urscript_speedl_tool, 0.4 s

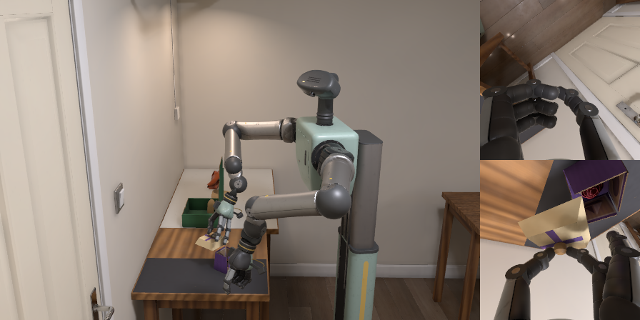R -122 927 1856, -48 83 -27, 51 1 -86, 16, tips 0 -17 145, 23 79 145, 0 17 146, -23 82 143. L -42 917 1414, -38 91 -18, -54 -38 -75, 0, tips 0 0 145, 23 -11 108, 0 -11 108, -23 -11 108. Base. Camera 1073, 0 31 95, 100 0 0

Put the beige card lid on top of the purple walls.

speedl(in_tool([0.055, 0.127, -0.030, 0.02, 0.01, -0.01]), a=5) # right
rq_move(252) # right
set_thumb([0.000, 0.000, 0.000]) # right
set_index([0.000, 0.000, 0.000]) # right
set_middle([0.000, 0.000, 0.000]) # right
set_ring([0.000, 0.000, 0.000]) # right
speedl(in_tool([-0.001, -0.001, -0.001, 0.00, 0.00, 0.00]), a=5) # left
rq_move(255) # left
set_thumb([0.000, 0.000, 0.000]) # left
set_index([0.000, 0.000, 0.000]) # left
set_middle([0.000, 0.000, 0.000]) # left
set_ring([0.000, 0.000, 0.000]) # left
set_base([0.000, 0.000, 0.000])
